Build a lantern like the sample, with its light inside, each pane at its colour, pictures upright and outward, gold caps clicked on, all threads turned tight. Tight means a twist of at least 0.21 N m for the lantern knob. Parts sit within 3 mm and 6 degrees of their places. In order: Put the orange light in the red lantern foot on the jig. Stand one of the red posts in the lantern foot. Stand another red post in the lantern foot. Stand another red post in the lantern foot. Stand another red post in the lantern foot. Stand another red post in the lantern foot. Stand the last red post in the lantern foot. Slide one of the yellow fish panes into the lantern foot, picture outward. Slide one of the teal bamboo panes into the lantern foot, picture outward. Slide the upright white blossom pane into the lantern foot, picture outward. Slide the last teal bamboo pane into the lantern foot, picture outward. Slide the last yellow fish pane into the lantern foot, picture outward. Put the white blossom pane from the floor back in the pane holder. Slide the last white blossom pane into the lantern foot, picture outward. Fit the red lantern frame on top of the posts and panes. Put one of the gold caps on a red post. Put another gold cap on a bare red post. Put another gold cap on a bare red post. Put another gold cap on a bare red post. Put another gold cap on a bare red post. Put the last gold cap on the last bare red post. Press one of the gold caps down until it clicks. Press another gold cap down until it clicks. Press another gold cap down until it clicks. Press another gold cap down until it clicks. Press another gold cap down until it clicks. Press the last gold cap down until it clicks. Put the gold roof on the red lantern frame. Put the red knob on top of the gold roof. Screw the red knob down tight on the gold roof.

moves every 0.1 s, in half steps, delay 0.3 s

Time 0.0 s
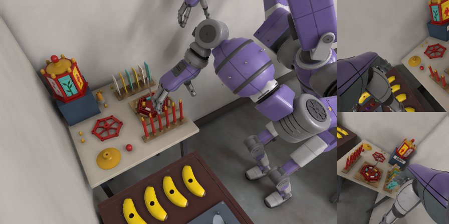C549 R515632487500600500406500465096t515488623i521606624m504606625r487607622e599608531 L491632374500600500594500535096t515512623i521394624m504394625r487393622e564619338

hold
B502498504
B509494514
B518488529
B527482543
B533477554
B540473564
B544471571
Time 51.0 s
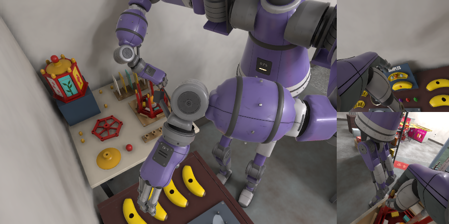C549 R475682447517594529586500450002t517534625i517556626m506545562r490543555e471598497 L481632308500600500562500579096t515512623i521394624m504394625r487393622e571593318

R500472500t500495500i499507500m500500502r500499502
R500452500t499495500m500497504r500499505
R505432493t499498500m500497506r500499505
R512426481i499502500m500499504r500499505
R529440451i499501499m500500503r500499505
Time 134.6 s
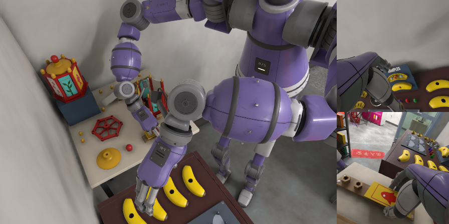C549 R468704401521597513551501414040t514517624i524572625m506572625r490544556e457612469 L479633308500600500562500579096t515512623i521394624m504394625r487393622e570593318

R493500495500462500500
R494500493500462500500
R494500493500462500500e494504456
R495502496502468501500
R495502496502474501500
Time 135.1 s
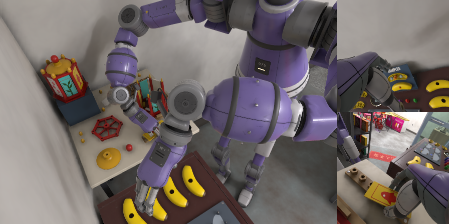C549 R466703400516597519574501433040t514517624i524572625m506572625r490544556e455614462 L479633308500600500562500579096t515512623i521394624m504394625r487393622e570593318

R497506497500484500500
R499506497499492502500
hold
hold
hold
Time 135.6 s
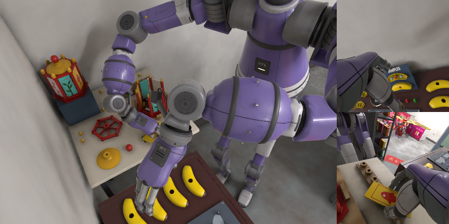C549 R465704399511597522588501452040t514517624i524572625m506572625r490544556e454616453 L479633308500600500562500579096t515512623i521394624m504394625r487393622e570593318

Rt501506499i499497499m500497499
R497500501500498500500t500499500i500499500m500499500
Ri500501500m500501500
R500500500t500499500i500502500m500502500
R500498500t500499500i500503500m500503500
R500490500500502500500t500498500i500503500m500503500
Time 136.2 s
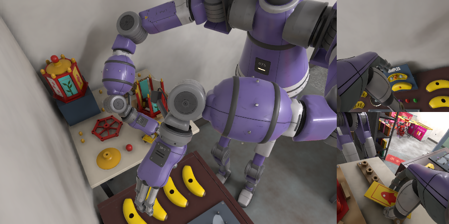C549 R464704399510597522589502454042t515515624i523573625m506572625r490544556e454616453 L479633308500600500562500579096t515512623i521394624m504394625r487393622e570593318

R501474498t500494500i500508500m500509500r500498504
R501464498501506498500t500496500r500497506
R500468500501530498500r500497507
R498478504503558497500t501500500r500499505
R497482503503574497500r500500504e508476568
R497484503502578496500e511474567
